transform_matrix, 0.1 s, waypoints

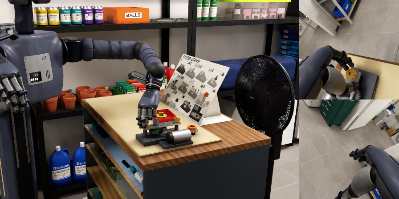R 454 -353 306, 0 0 -100, 100 0 0, 96, tips 15 -12 123, 21 106 124, 4 106 125, -13 107 122, -28 104 102. L 513 182 94, 0 1 -100, -29 96 1, 33, tips 15 -23 124, 24 -70 125, 6 -71 126, -9 -39 65, -22 -39 58. Base. Camera 1283 -882 590, -55 78 -29, 82 58 0
right matrix: 0.000 1.000 -0.001 0.454 1.000 0.000 0.000 -0.353 0.000 -0.001 -1.000 0.306; gripper: 0.096; thumb: 0.015 -0.012 0.123; index: 0.021 0.106 0.124; middle: 0.004 0.106 0.125; ring: -0.013 0.107 0.122; little: -0.028 0.104 0.102
left matrix: -0.956 -0.292 0.000 0.513 -0.292 0.956 0.007 0.182 -0.002 0.007 -1.000 0.094; gripper: 0.033; thumb: 0.015 -0.023 0.124; index: 0.024 -0.070 0.125; middle: 0.006 -0.071 0.126; ring: -0.009 -0.039 0.065; little: -0.022 -0.039 0.058
base: 0.000 0.000 0.000

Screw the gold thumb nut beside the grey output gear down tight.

right matrix: 0.000 1.000 0.000 0.454 1.000 0.000 0.000 -0.353 0.000 0.000 -1.000 0.307
left matrix: -0.717 -0.697 0.005 0.513 -0.697 0.717 0.000 0.181 -0.004 -0.004 -1.000 0.094; thumb: 0.016 -0.023 0.124; ring: -0.010 -0.040 0.066; little: -0.022 -0.039 0.060
base: 0.000 0.000 -0.001
